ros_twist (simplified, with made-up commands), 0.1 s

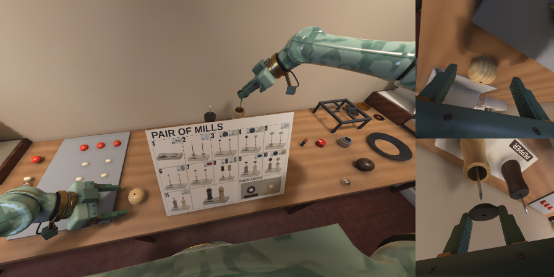R 572 -224 236, 35 49 -80, -82 57 0, 40. L 313 247 55, 24 -56 -79, 92 39 1, 81. Base. Head -9 51. Camera 123 -12 545, 63 -10 -77, -16 -99 0

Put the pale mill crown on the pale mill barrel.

right_twist: {linear: {x: 0.004, y: 0.000, z: -0.017}, angular: {x: 0.00, y: 0.00, z: 0.00}}
right_gripper: {position: 0.030}
left_twist: {linear: {x: 0.000, y: 0.000, z: 0.000}, angular: {x: 0.00, y: 0.00, z: 0.00}}
left_gripper: {position: 0.081}
cmd_vel: {linear: {x: 0.000, y: 0.000}, angular: {z: 0.00}}
head: {pan: 0.00, tilt: 0.00}
